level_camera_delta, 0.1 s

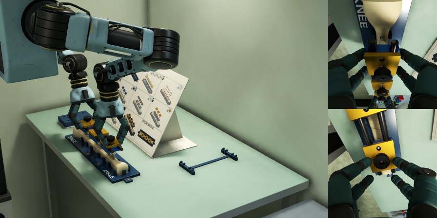R -171 685 1452, 3 100 -8, 95 0 30, 34, tips 19 -25 131, 19 25 131, -19 24 131, -19 -25 131. L -277 710 1630, 18 94 -29, 85 -1 53, 47, tips 19 32 131, 19 -31 131, -19 -31 130, -19 31 130. Base. Camera 795, 0 37 93, 100 0 0

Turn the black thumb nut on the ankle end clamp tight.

R504500501500475500499t500499500i500500500m500500500r500500500 L500500500500500500485t500490498i500515497m500518496r500484496 B500500500
